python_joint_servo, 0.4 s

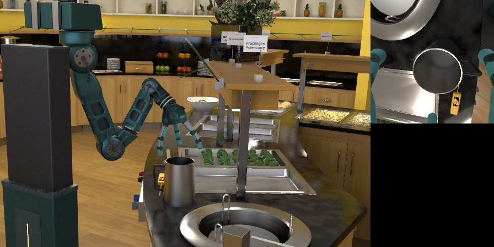R joints 34 12 138 -39 -107 -152, 318 -264 1119, 7 -20 -98, -3 98 -20, 148, tips 0 -84 153, 73 42 153, -73 42 153. Torso joints 812. Camera -1107 -1103 1568, 85 49 -21, 50 -86 3
arm.servo_j([0.595, 0.210, 2.415, -0.688, -1.866, -2.655])
arm.gripper.move(0.148)
arm.move_thumb(0.000, -0.084, 0.153)
arm.move_index(0.073, 0.042, 0.153)
arm.move_middle(-0.073, 0.042, 0.153)
torso.move(0.812)

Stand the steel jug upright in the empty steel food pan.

arm.servo_j([0.572, 0.205, 2.411, -0.695, -1.872, -2.653])
